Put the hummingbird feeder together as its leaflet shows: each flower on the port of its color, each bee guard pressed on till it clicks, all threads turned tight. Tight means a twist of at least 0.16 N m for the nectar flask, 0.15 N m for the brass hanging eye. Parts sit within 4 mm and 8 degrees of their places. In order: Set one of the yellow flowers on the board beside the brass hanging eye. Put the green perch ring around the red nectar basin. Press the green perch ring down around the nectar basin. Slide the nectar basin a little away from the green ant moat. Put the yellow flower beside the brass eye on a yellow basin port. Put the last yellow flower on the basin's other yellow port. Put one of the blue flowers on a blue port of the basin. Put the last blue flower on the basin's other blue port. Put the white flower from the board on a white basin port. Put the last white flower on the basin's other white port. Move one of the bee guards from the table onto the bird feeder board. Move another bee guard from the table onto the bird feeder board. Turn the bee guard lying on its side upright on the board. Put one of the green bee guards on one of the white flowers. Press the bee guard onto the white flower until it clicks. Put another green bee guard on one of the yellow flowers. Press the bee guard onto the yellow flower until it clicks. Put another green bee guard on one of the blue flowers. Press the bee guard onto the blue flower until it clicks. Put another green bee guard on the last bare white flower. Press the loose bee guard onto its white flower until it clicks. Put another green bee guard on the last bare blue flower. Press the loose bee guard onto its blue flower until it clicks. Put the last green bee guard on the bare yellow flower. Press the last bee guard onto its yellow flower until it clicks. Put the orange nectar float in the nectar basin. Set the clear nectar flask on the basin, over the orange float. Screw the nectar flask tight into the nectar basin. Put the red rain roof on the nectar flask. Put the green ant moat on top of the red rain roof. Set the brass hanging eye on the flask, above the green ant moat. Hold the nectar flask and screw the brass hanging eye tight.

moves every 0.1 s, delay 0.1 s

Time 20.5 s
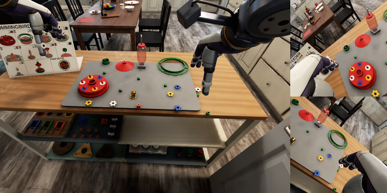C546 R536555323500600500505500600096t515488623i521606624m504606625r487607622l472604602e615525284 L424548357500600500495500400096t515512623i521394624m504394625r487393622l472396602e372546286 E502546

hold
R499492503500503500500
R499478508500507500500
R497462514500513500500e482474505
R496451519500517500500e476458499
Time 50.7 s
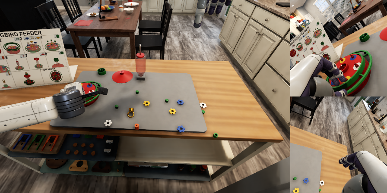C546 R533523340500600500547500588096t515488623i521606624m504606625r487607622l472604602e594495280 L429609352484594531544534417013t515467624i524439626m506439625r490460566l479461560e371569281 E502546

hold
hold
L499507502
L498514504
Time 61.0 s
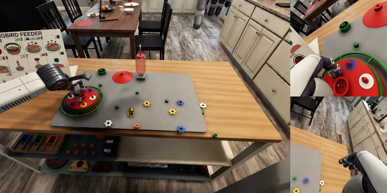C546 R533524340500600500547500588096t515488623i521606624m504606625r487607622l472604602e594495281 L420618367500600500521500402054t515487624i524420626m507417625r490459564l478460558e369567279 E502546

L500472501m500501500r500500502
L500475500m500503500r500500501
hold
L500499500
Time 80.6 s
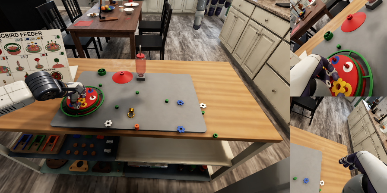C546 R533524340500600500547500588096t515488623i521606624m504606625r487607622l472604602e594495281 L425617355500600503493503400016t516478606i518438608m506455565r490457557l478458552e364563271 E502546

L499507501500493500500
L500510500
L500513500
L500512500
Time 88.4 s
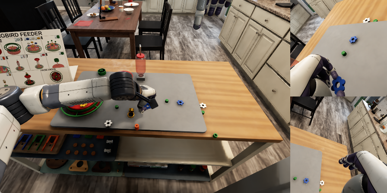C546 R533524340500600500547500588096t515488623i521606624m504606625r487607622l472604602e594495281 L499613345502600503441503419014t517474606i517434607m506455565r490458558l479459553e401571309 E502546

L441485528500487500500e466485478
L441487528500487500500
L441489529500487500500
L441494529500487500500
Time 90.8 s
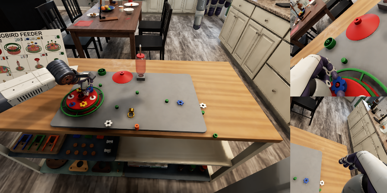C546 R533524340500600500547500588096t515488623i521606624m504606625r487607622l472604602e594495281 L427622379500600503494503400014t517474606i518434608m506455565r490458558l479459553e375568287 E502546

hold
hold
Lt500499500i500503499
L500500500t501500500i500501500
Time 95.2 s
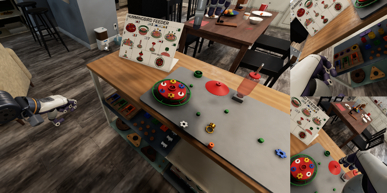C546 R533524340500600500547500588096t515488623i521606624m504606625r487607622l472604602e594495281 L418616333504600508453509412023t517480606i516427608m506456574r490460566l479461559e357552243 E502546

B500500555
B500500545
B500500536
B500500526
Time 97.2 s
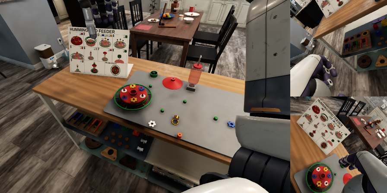C544 R465525340500600500489500599096t515488623i521606624m504606625r487607622l472604602e548496326 L373617270499600509511509401023t517480606i516427608m506456574r490460566l479461559e373553161 E468544

hold
hold
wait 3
Ri499500500m500496500
Ri497500500m500476497r500484501l500495502
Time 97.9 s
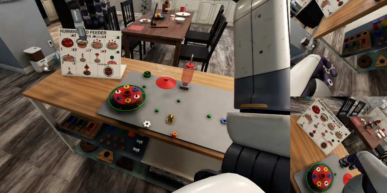C543 R463525340500600500487500599096t515488623i521606624m504606625r487607622l472604602e547496326 L372617268499600509513509401023t517480606i516427608m506456574r490460566l479461559e375553159 E467544

Ri496500500m501449480r500456492l502471507
Ri495500500m502445456r502438465l506442491
Rm502465456r503452448l507441464
Rm501487473r503477457l505466455
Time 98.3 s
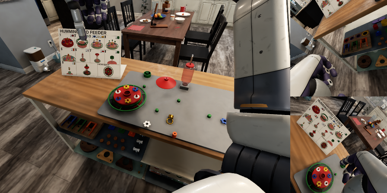C543 R463525340500600500487500599074t515488623i516605624m505549595r488550602l475559604e547496326 L372617268499600509513509401023t517480606i516427608m506456574r490460566l479461559e375553159 E467544

Rr501496479l501493468
Rm500499495l500501486
Rr500501496l500500494
hold
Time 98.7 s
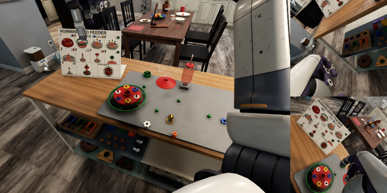C543 R463525340500600500487500599072t515488623i515605624m506544576r490540569l479539562e547496326 L372617268499600509513509401023t517480606i516427608m506456574r490460566l479461559e375553159 E467544

Rr500500498
Rr500500499
Rt500501501i500498501
R511500501500497500500t500512501i500483499
R527501501500493500500
R546506503500488500500t500514501i500487496
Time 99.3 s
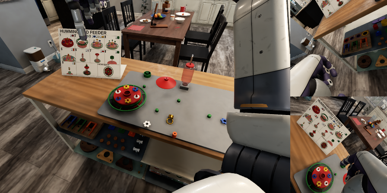C543 R464525340500600500486500599067t515490624i515600625m506544575r490540566l478539559e548497327 L373617268499600509513509401023t517480606i516427608m506456574r490460566l479461559e375553159 E467544

R559513503500484501500i501487483
R564522504500482501500t500504498i501488485e573540504
R564528504500482500500t500506493e574546498
R560532503500482499500t500510485i500498497e569551492
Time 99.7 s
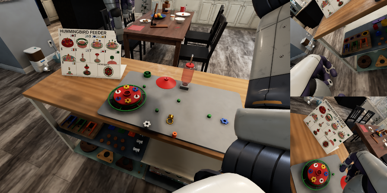C543 R484530341499600500468499595042t515504625i516578611m506544575r490540566l478539559e571507329 L372617268499600509513509401023t517480606i516427608m506456574r490460566l479461559e375553159 E467544

R558534503500482500500t500510483e565558487
R557537503500482500500t500508491i500499500e561562480
R557539504500483500500t500506503i501492498m500500498r500500498l501500499e556563472
R556541503500482500500t500499502i500499500m500499500r499500500l501500500
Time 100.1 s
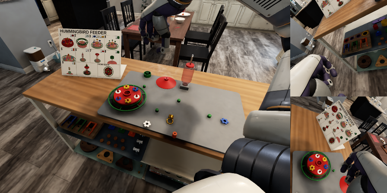C543 R507542342499600501446499584029t516516608i516576608m506544575r490540566l478539559e597529324 L372617268499600509513509401023t517480606i516427608m506456574r490460566l479461559e375553159 E467544

R555541503500482500500t500503497i500497499m500500499r500500499
R554542503500482500500t501511492i501492497m500500498r500501498l500501498
R553543503500482500500t501500496i500503501m500500501r500500501l500500501
R552544503500482500500t500498498i499505501m500500501r500500501l500500501
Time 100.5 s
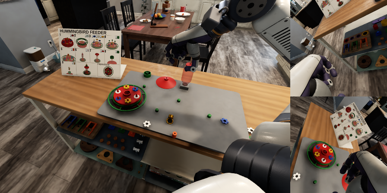C543 R531560343498600501426498567017t516523607i517568605m506544572r490541564l479539558e618559303 L372617268499600509513509401023t517480606i516427608m506456574r490460566l479461559e375553159 E467544

R552545503500482500500t500494500e514548450
R552546503500482499500e508543454
R551546503500482499500i500501500e504537458
R550546503501482500500e502528461
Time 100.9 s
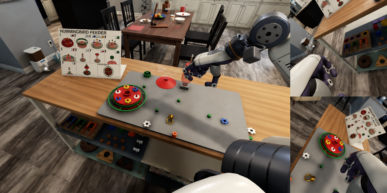C543 R548576344498600500413498550026t516519606i516575607m506544574r490540566l479539560e621573288 L372617268499600509513509401023t517480606i516427608m506456574r490460566l479461559e375553159 E467544

R550546503501482500500e500523467
R550547503501481500500e499518473
R550548503500481499500e498513481
R549548503500482499500e498509487
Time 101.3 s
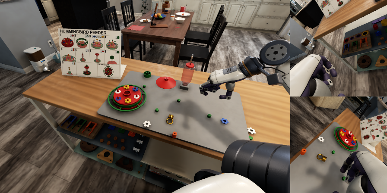C543 R570596345497600500403497524026t516518606i516575607m506544574r490540566l479539560e621584273 L372617268499600509513509401023t517480606i516427608m506456574r490460566l479461559e375553159 E467544

R548548503501482499500e499505493
R545544503501483500500e500502497
R539538502501485500500e500500502
R526525502500490499500
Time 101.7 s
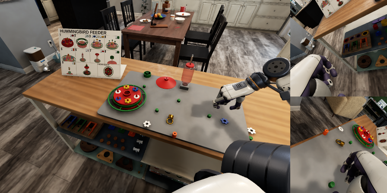C543 R586612345497600500400497504026t516518606i516575607m506544574r490540566l479539560e621586271 L372617268499600509513509401023t517480606i516427608m506456574r490460566l479461559e375553159 E467544

R513513501500495499500
hold
hold
hold
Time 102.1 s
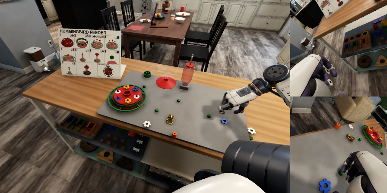C543 R593619346497600500400497495026t516518606i516575607m506544574r490540566l479539560e621585272 L372617268499600509513509401023t517480606i516427608m506456574r490460566l479461559e375553159 E467544

R500512498500494500500
R500524496500488500500e501496503
R499530496500489500500e503491502
R499528498500494500500e503492501
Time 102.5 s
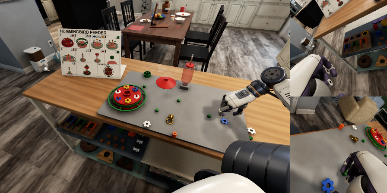C543 R593625345497600499401497485026t516518606i516575607m506544574r490540566l479539560e621584273 L372617268499600509513509401023t517480606i516427608m506456574r490460566l479461559e375553159 E467544

R500524499e501498500
R500519500501499500500
R500511500
hold
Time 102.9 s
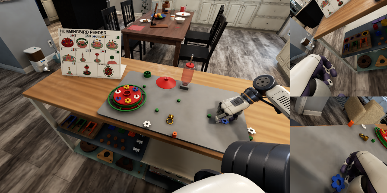C543 R593633344497600499402497482026t516518606i516575607m506544574r490540566l479539560e622583273 L372617268499600509513509401023t517480606i516427608m506456574r490460566l479461559e375553159 E467544

hold
R500502500499500500500
hold
hold
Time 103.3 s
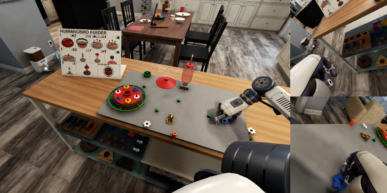C543 R593633345498600500402498482026t516518606i516575607m506544574r490540566l479539560e622583273 L372617268499600509513509401023t517480606i516427608m506456574r490460566l479461559e375553159 E467544

Rt500504500i500495500
hold
hold
Rt501504500i501495500
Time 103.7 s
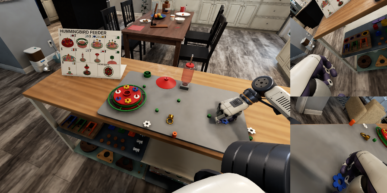C543 R593633345498600500402498482024t516519606i517572607m506544574r490540566l479539560e622583273 L372617268499600509513509401023t517480606i516427608m506456574r490460566l479461559e375553159 E467544

hold
Rt500501500i500495500
Rt499498500i500495500
hold
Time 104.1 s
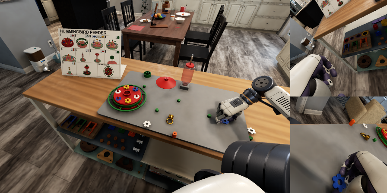C543 R593633345498600500402498482020t517520606i517567607m506544574r490540566l479539560e622583273 L372617268499600509513509401023t517480606i516427608m506456574r490460566l479461559e375553159 E467544

Rt500499501i501495501
Rt500499501i501495501
R501502500
Ri500495500
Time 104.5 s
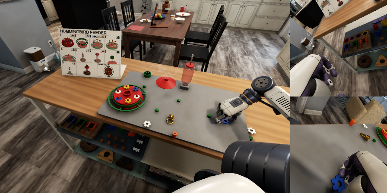C543 R593633345498600500402498482019t517519606i518562608m506544574r490540566l479539560e622583273 L373617268499600509513509401023t517480606i516427608m506456574r490460566l479461559e375553159 E467544

Ri500494500
Rt500502500i500498499
Rt500505499i501497498m500500498r500500497l500500498
Rm500500497l501500497
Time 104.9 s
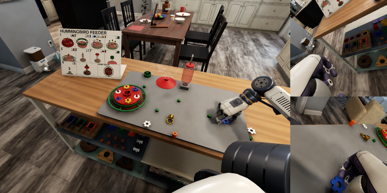C543 R593633345498600500402498482018t516519607i518561608m506544574r490540566l479539560e622583273 L373617268499600509513509401023t517480606i516427608m506456574r490460566l479461559e375553159 E467544

Rt500504499i501496498m500500497r500500497
Rm500500497r500500497l501501497
R500500500
R500497500m500500497r500500497l500500498
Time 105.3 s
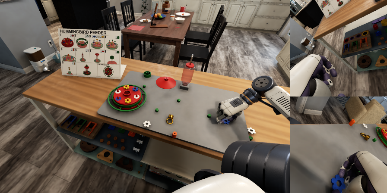C543 R593633345498600500402498482016t517522606i518561608m506544570r490540562l479540555e622583273 L372617268499600509513509401023t517480606i516427608m506456574r490460566l479461559e375553159 E467544

R495490501500501500500m500500497r500500497l500500498
R487481502500503500500
R474474506500506500500m500500497r500501498l500501498
R459470510500509500500t500500499i500497499m500501499l500501499e499499507
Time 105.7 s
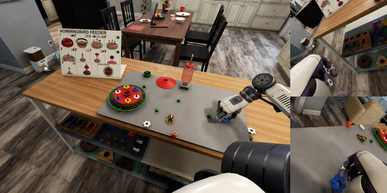C543 R590629345498600500401498484016t517522606i518561608m506544567r490540559l479540554e622583273 L372617268499600509513509401023t517480606i516427608m506456574r490460566l479461559e375553159 E467544

R447470513500511501500r499501500l500501500e498499513
R442472514500512501500m500500502r499501501l500500501e498497517
R441475514500513501500t500501500i501496499l500500502e499491521
R440477514500513500500e498487527
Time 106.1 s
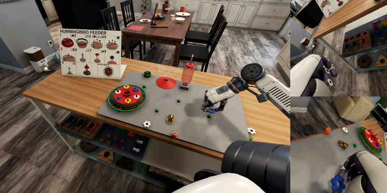C543 R567617351498600500400498501017t517521606i518561608m506544567r490541559l478541554e622580280 L372617268499600509513509401023t517480606i516427608m506456574r490460566l479461559e375553159 E467544

R439479514500513500500t500502500e497483531
R438481515500512501500t500503499i500496498m500500499l501500500
R438483516501513501500i500495498r500500499l501500499e495462539
R437486516501513501500m500500498l500500498e492454542
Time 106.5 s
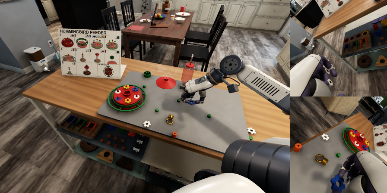C543 R547610356498600500401498515016t517521607i518561608m506544567r490542560l478541554e621575289 L372617268499600509513509401023t517480606i516427608m506456574r490460566l479461559e375553159 E467544

R436489515501513501500r500501498e485453546
R435490515501512501500m500501498
R436493515500512501500
R436496515500512501500
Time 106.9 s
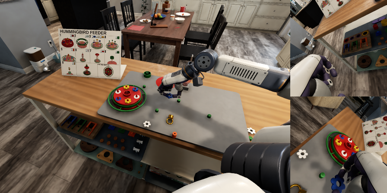C543 R522605362498600501405498532016t517522607i518561608m506545565r490542558l478541553e615557307 L372617268499600509513509401023t517480606i516427608m506456574r490460566l479461559e375553159 E467544

R435499516501513500500
R435502516501513500500
R436506516501512501500
R436510516501512501500
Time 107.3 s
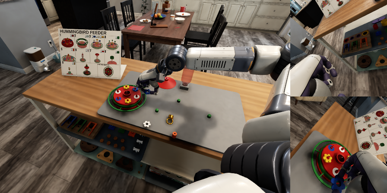C543 R495605369498600501413498549016t517522607i518561608m506545565r490542558l478541553e594542330 L372617268499600509513509401023t517480606i516427608m506456574r490460566l479461559e375553159 E467544

R437516516501513500500
R439521516501513500500
R445525514501512500500
R454526512501510501500
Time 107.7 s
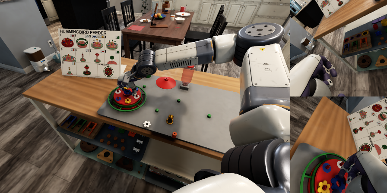C543 R474612374498600501420498561016t517522607i518561608m506545565r490542558l478541553e575538340 L372617268499600509513509401023t517480606i516427608m506456574r490460566l479461559e375553159 E467544

R469520509501507501500
R485511505
hold
R500500501
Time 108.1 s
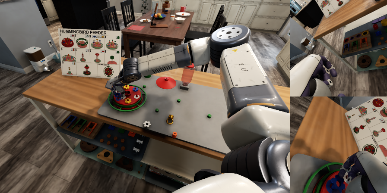C544 R464618376498600502426497567016t517522607i518561608m506545565r490542558l478541553e560541345 L373617268499600509513509401023t517480606i516427608m506456574r490460566l479461559e375553159 E467544

hold
R500501501500501500500
R500501501500506500500e497496500
R501501502500511500500
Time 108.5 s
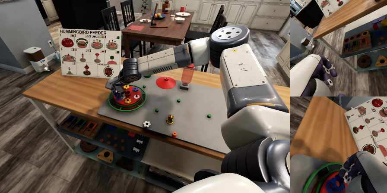C543 R463618377498600502426497567016t517522607i518561608m506545565r490542558l478541553e560542346 L372617268499600509513509401023t517480606i516427608m506456574r490460566l479461559e375553159 E467544

R501501503500513500500
R501502503500513499500
R500506502500508499500
R500510500500504500500t499502499
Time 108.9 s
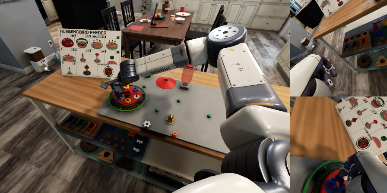C543 R464619378498600502438497579016t517522607i518561608m506545565r490542558l478541553e558541346 L372617268499600509513509401023t517480606i516427608m506456574r490460566l479461559e375553159 E467544

R500513500
R500512500
R500508500
hold
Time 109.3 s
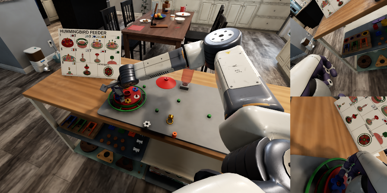C543 R464623378498600502440497580016t516522607i518561608m506545565r490542558l478541553e556544347 L372617268499600509513509401023t517480606i516427608m506456574r490460566l479461559e375553159 E467544

hold
hold
Ri501496498
Rt500501500i500499500
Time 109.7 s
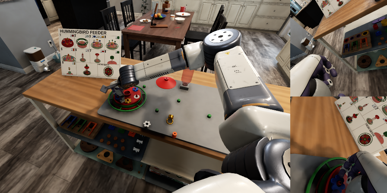C543 R464624378498600502440497580016t516522607i518561608m506545565r490542558l478541553e556544347 L372617268499600509513509401023t517480606i516427608m506456574r490460566l479461559e375553159 E467544

Rt500499500i500501500
R500500501t500496500i500503500
Rt498495500i500505499
Rt497490504i498515499m500499504r500498503l501499502
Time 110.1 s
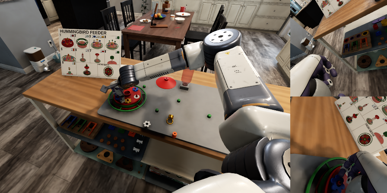C543 R464623378498600502440497580021t516518607i518564608m506545565r490542558l478541553e556544347 L372617268499600509513509401023t517480606i516427608m506456574r490460566l479461559e375553159 E467544

Rt499496500i498512499m500500506r500499504l501498503
Rt501502498i499507499m500500506r500500504l501499506
R500498500t502506497m500500505r500500504
R500488500t501504499m500499504r500500502
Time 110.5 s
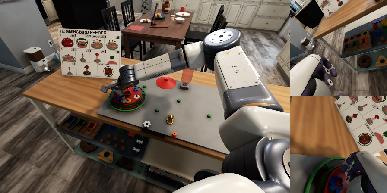C543 R464623378498600502440497580029t516516607i516576607m506545571r490542562l479539557e556544347 L372617268499600509513509401023t517480606i516427608m506456574r490460566l479461559e375553159 E467544

R502477498r500500502l500500502
R512474489500497500500r500500502e517486495
R524479478500494500500e531487491
R536487468500491500500r500499501
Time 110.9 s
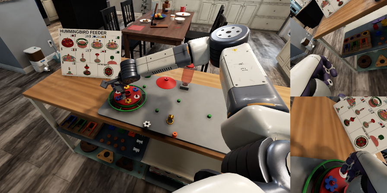C543 R468615374498600502437497577026t516519607i516576607m506544574r490541565l478539560e563540345 L373617268499600509513509401023t517480606i516427608m506456574r490460566l479461559e375553159 E467544

R543494461500489500500r500499501
R547499458500488499500
R548503456499488499500
R547507457499488500500
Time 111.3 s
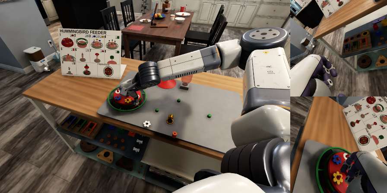C543 R485613358498600502426497567026t516519607i516576607m506544574r490540566l478539560e584542337 L372616268499600509513509401023t517480606i516427608m506456574r490460566l479461559e375553159 E467544

R545510459499488500500
R540513464500489500500
R531514472500492500500
R518510484499495500500
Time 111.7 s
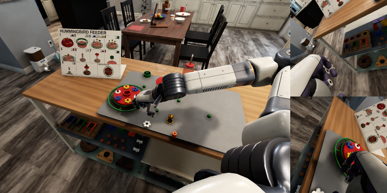C543 R499617345497600502418496557026t516519607i516576607m506544574r490540566l478539560e599548327 L372616268499600509513509401023t517480606i516427608m506456574r490460566l479461559e374553159 E467544

R507505493499498499500
hold
hold
hold
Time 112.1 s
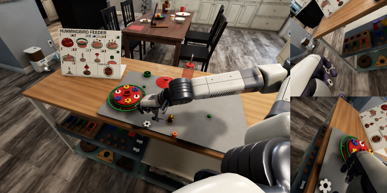C543 R502619342498600502416497555026t516519607i516576607m506544574r490540566l478539560e604551322 L372617268499600509513509401023t517480606i516427608m506456574r490460566l479461559e375553159 E467544

R499512499
R497524497
R497532497
R498529498
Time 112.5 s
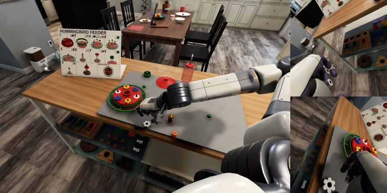C543 R501624342498600502416498555026t516519607i516576607m506544574r490540566l478539560e602551324 L372617268499600509513509401023t517480606i516427608m506456574r490460566l479461559e375553159 E467544

R500525499e495511505 Le500499500
R500519500
R500511500
hold
